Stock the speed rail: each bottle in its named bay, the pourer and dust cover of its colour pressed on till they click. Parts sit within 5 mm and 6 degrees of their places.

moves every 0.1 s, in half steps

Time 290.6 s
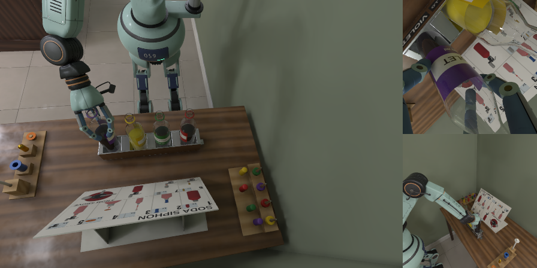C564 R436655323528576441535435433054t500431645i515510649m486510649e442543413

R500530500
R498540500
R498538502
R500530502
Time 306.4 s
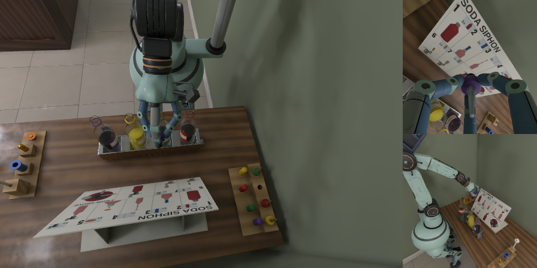C564 R484616305500581441410474465023t500482646i518510646m483510645e482522417

R455508510507532487500
R455510510509532487500i485487491m512489492
R457510509509534487500
R457510511511534487500
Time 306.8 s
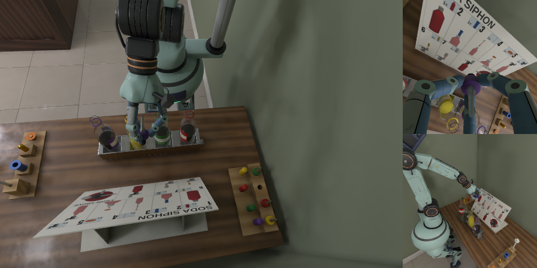C564 R474619307494584447402486488023t500482646i518510645m483510644e484522416

R459510511511532489500
R459510511511532489500
R459510513511532489500
R459510513511532489500
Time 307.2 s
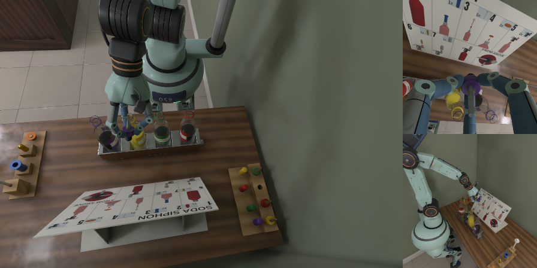C564 R464621310490589456401495512023t500482646i518510645m483509644e486522412

R461508513511534489500
R463508515513534491500
R463508515513532491500t501514493m512490493
R463506515513532489500
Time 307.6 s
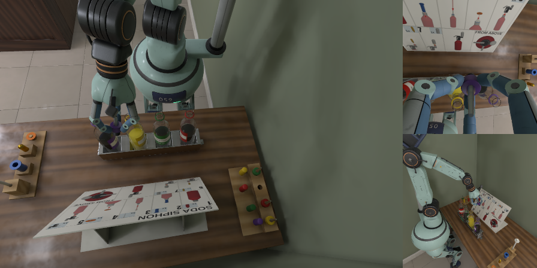C564 R457623313488593466406500533023t500482646i518510645m483509644e486522407

R463506517513532489500
R465506517511532491500
R467504517511532491500
R469504516511532491500
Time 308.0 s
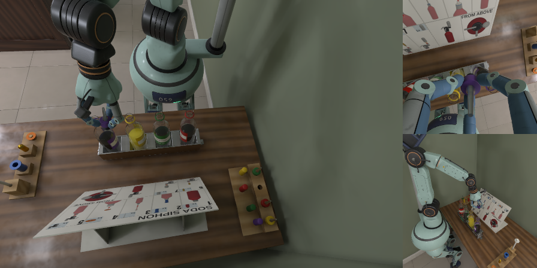C564 R449624317489597478417504556023t500481646i518510645m483509644e486522401

R469504516511534491500
R471504516511534491500
R475504514509534491500
R475504514509534493500t501515493m511491494
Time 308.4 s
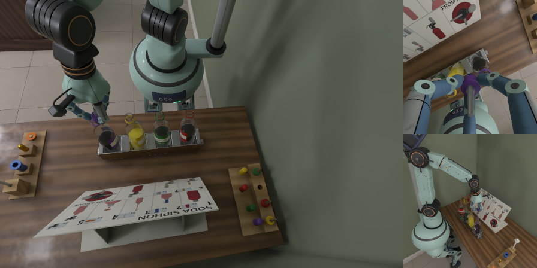C564 R442625322493599489437504577023t500481646i518510645m483509644e484523396

R477504514509534493500
R479504514508534493500
R481504512506534494500
R485502511506534494500
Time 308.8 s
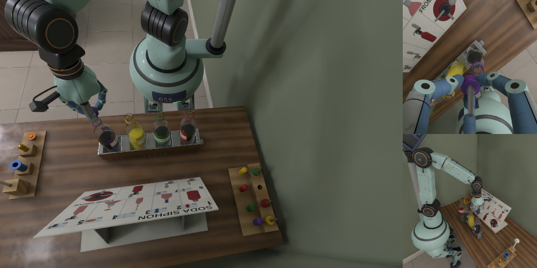C564 R437626325497600496460502591023t500482646i518510645m483509644e482523392

R489502509506530494500
R492502507504524496500
R494502504504516498500
R498500502502510500500
